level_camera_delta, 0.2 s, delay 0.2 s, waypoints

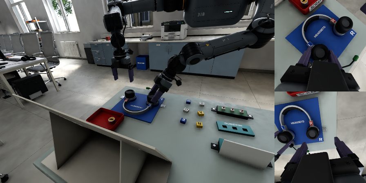R -102 281 662, 0 100 0, -90 0 43, 94. L 55 362 571, -58 82 -5, -9 0 100, 58. Base. Camera 412, -4 49 87, 100 8 0

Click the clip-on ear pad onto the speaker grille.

R500500500500500500500 L501499500500499499490 B500500500
